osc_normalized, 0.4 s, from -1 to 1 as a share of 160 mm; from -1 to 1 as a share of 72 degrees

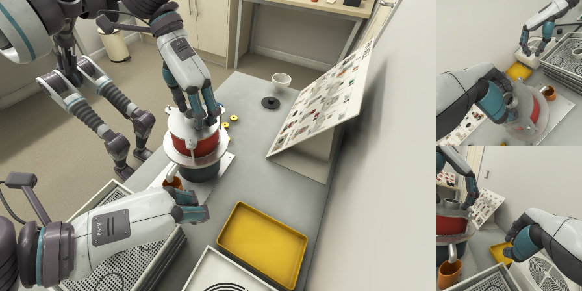R 857 -357 180, 15 46 -87, 69 58 43, 15, tips 21 40 153, 30 76 154, 6 75 154. L 746 -161 219, 2 2 -100, -96 28 -2, 54, tips 21 -21 153, 34 -94 155, 9 -96 155. Base. Camera 978 -442 540, -31 55 -77, 86 50 1

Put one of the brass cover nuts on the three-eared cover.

[0.000, 0.000, 0.000, 0.000, 0.000, 0.000, 0.75, 0.000, 0.000, 0.000, 0.000, 0.000, 0.000, 0.000, 0.000, 0.000, 0.000, 0.002, 0.080, 0.000, 0.000, 0.000, 0.09, 0.000, 0.000, 0.000, 0.000, 0.000, 0.000, 0.000, 0.007, 0.000, 0.000, 0.000, 0.000]
